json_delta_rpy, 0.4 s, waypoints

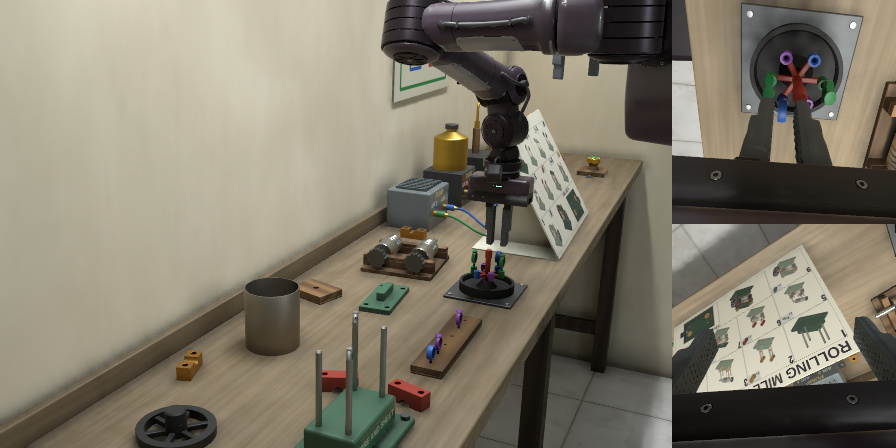R 449 -214 398, 0 0 -100, 0 100 0, 110. L 379 84 110, 0 0 -100, 90 43 0, 16. Base. Camera -541 1198 554, 75 -59 -28, -62 -79 1

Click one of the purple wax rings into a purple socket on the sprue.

{"right": {"position": {"x": -0.5, "y": 1.8, "z": 0.7}, "rotation": {"roll": -0.1, "pitch": 0.0, "yaw": 0.0}}, "left": {"position": {"x": -61.8, "y": 132.1, "z": 6.7}}, "base": {"forward": 0.1, "left": -0.1, "turn_left": 0.0}}
